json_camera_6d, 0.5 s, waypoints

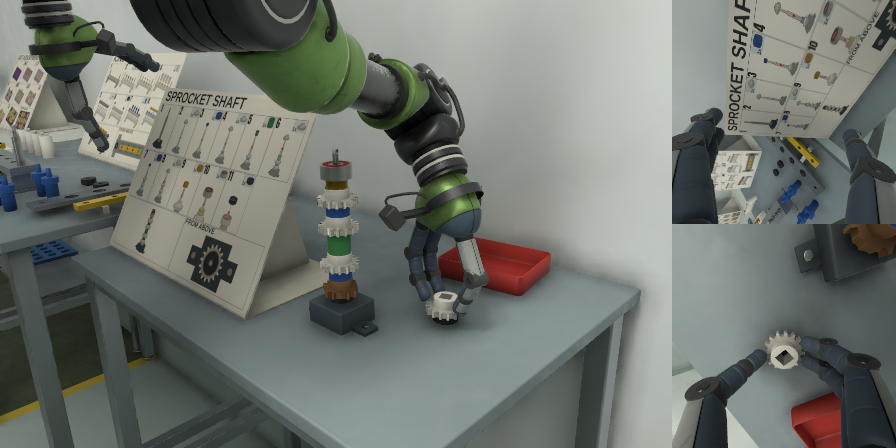R 134 87 709, 4 94 34, -47 -28 83, 37, tips 0 -28 145, 12 26 146, -12 26 147. L -318 -184 867, 37 48 79, -33 87 -37, 126, tips 0 75 145, 12 -74 147, -12 -74 147. Base. Camera 350, -4 -95 -32
{"right": {"position": [0.134, 0.087, 0.709], "rotation": [-0.879, 0.200, -0.432, -0.474, -0.283, 0.834], "gripper": 0.037, "thumb": [0.000, -0.028, 0.145], "index": [0.012, 0.026, 0.146], "middle": [-0.012, 0.026, 0.147]}, "left": {"position": [-0.318, -0.184, 0.867], "rotation": [0.869, 0.120, -0.480, -0.325, 0.869, -0.372], "gripper": 0.126, "thumb": [0.000, 0.075, 0.145], "index": [0.012, -0.074, 0.147], "middle": [-0.012, -0.074, 0.147]}, "base": [0.000, 0.000, 0.000]}

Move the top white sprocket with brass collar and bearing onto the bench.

{"right": {"position": [0.129, 0.058, 0.699], "rotation": [-0.879, 0.201, -0.432, -0.474, -0.283, 0.834], "gripper": 0.047, "thumb": [0.000, -0.033, 0.145], "index": [0.012, 0.032, 0.146], "middle": [-0.012, 0.032, 0.147]}, "left": {"position": [-0.318, -0.184, 0.867], "rotation": [0.869, 0.120, -0.480, -0.325, 0.870, -0.372], "gripper": 0.126, "thumb": [0.000, 0.075, 0.145], "index": [0.012, -0.074, 0.147], "middle": [-0.012, -0.074, 0.147]}, "base": [0.000, 0.000, 0.000]}
